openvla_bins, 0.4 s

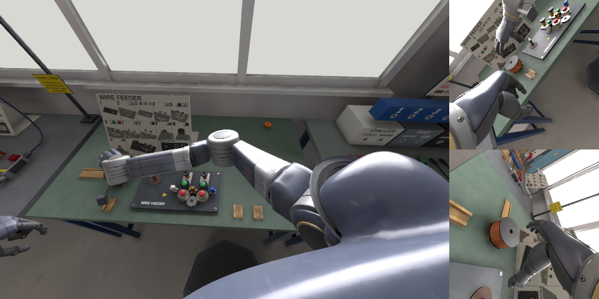R -416 70 618, -5 19 98, -94 -34 1, 96, tips 15 -21 118, 21 115 119, 4 115 119, -12 117 116, -27 110 98. L -554 261 433, 1 61 79, -43 72 -55, 17, tips 15 -24 125, 16 -69 126, 7 -43 74, -10 -41 66, -22 -39 59. Base. Head -26 52. Camera 634, 0 -62 -78

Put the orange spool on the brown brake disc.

107 126 130 166 119 88 255 128 128 128 128 128 128 128 128 128 128 128 128 128 128 128 128 128 128 128 128 128 43 128 128 128 128 128 128 128 128 128 128 128 128 128 128 128 128 128 128 128 128
